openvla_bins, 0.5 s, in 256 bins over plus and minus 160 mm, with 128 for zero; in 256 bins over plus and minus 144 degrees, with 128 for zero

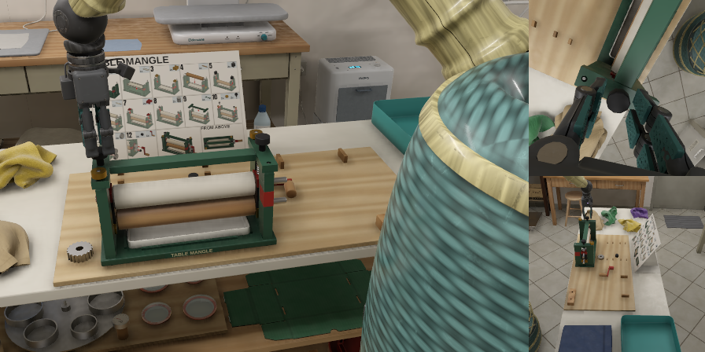R -314 -66 1026, -2 87 48, 38 46 -80, 38. Base. Camera 706, 2 -87 -49

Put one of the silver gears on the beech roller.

153 106 148 129 115 121 107 128 128 128
